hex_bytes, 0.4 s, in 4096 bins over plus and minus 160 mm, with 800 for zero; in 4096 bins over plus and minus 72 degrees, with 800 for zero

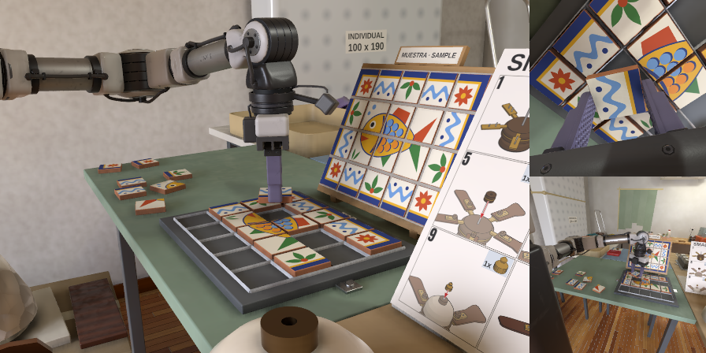R 8 225 749, 0 100 0, -4 0 -100, 51. Base. Camera 285, -1 26 96, 100 4 0

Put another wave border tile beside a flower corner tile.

A18BFF81680080067296C800800800
